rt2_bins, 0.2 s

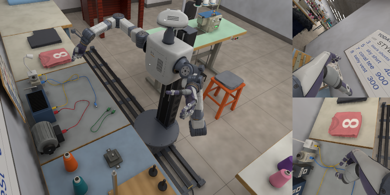R 498 -504 953, 70 39 -60, -4 -81 -58, 13, tips 15 27 125, 15 67 125, 6 44 74, -10 40 66, -21 39 60. L 448 432 1268, 96 -23 13, -24 -97 1, 96, tips 15 12 123, 21 -106 124, 4 -106 125, -13 -107 122, -28 -104 102. Base. Camera 940 752 1851, -50 -50 -71, -76 65 8

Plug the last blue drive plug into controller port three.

0 128 132 128 126 127 132 221 128 128 128 128 128 128 128 128 128 128 128 128 128 128 128 128 128 128 128 128 128 0 128 128 128 128 128 128 128 128 128 128 128 128 128 128 128 128 128 128
